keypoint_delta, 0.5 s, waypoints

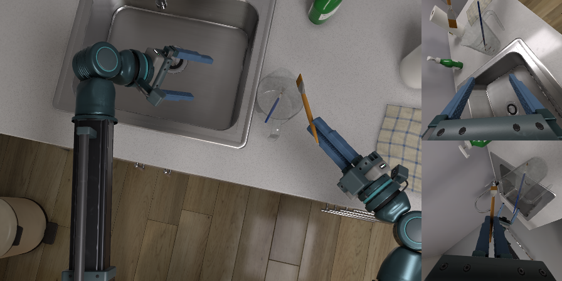R 187 864 149, -61 21 77, -42 74 -53, 7. L -35 981 273, 70 70 8, -45 54 -71, 80. Camera 1869, -1 99 14, 100 1 0

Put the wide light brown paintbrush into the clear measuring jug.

R499505528483519482483496482 L500500500500500500500500500
